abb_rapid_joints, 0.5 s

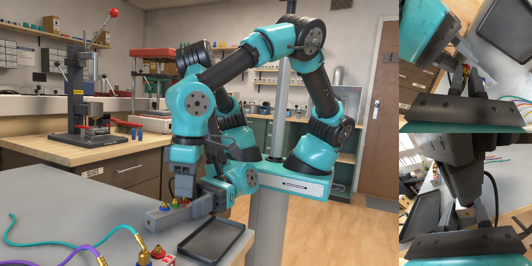R joints -14 64 115 -150 87 -20, 693 -10 23, 96 -25 -12, -25 -97 0, 35. L joints -25 57 79 -22 54 -30, 704 -19 59, 0 -1 -100, 94 34 0, 15. Camera 1176 273 268, -86 -48 -15, -50 87 6
T_ROB_R: MoveAbsJ [-14.3,64.0,114.5,-149.9,87.1,-20.2], vmax, fine, tool0;
T_ROB_R: g_MoveTo 34.7;
T_ROB_L: MoveAbsJ [-24.6,57.4,79.0,-22.5,54.0,-30.5], vmax, fine, tool0;
T_ROB_L: g_MoveTo 15.2;

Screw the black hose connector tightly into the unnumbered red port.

T_ROB_R: MoveAbsJ [-14.3,64.0,114.5,-150.0,87.1,-20.1], vmax, fine, tool0;
T_ROB_R: g_MoveTo 0.4;
T_ROB_L: MoveAbsJ [-24.6,57.5,78.9,-22.7,54.3,-91.0], vmax, fine, tool0;
T_ROB_L: g_MoveTo 9.1;
